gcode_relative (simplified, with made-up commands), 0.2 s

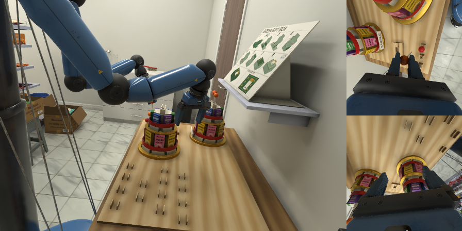R 569 -37 224, -9 25 -96, -95 -32 0, 94. L 451 319 197, 42 -13 -90, -82 36 -44, 24. Base. Camera 339 -821 523, 20 92 -33, 98 -17 11

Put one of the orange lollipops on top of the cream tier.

T1 G91 G1 X0.0 Y0.0 Z0.0 A0.0 B0.0 C0.0 S94.0
T2 G91 G1 X0.9 Y-35.9 Z28.0 A-0.4 B0.2 C1.9 S21.4
